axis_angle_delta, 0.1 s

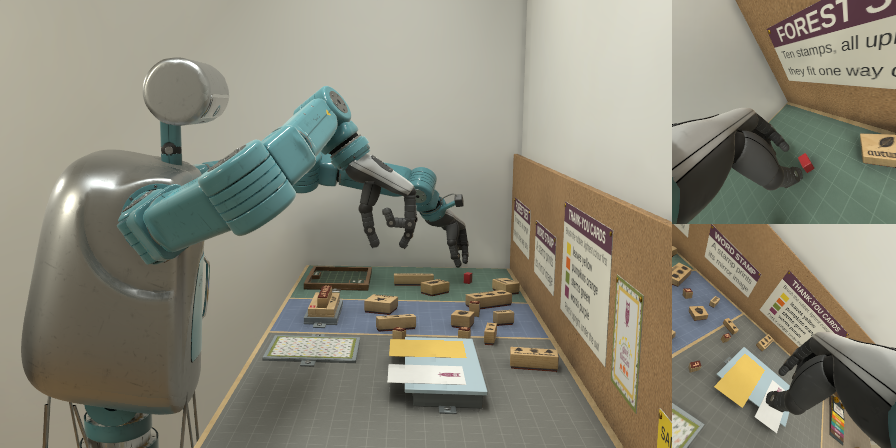R 463 -283 1065, 0 0 -100, 96 -27 0, 17, tips 15 24 124, 16 69 126, 6 44 74. L 779 274 906, 20 -16 -97, -62 -78 0, 18, tips 15 -24 125, 15 -70 126, 6 -43 74. Base. Camera 183 -1416 1276, 17 97 -16, 99 -17 0

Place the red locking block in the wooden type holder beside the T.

right position: 0.0 0.0 0.0; gripper: 1.8; thumb: 0.0 0.0 0.0; index: 0.0 0.0 0.0; middle: 0.0 0.0 0.0
left position: 0.8 -0.6 -0.9; rotation: 0.63 -0.11 -0.77 0.3; gripper: 1.8; thumb: 0.0 0.0 0.0; index: 0.0 0.0 0.0; middle: 0.0 0.0 0.0
base: 0.0 0.0 0.0
